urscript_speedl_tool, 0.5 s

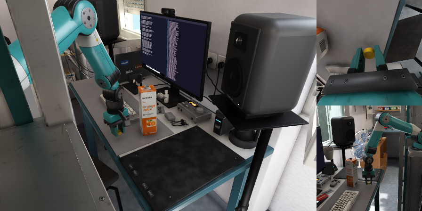R -179 543 741, 0 100 0, -71 0 -71, 26. Camera 594, 0 49 87, 100 0 0

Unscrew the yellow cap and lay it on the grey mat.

speedl(in_tool([0.000, 0.000, 0.060, 0.00, 0.00, 0.00]), a=5)
rq_move(254)
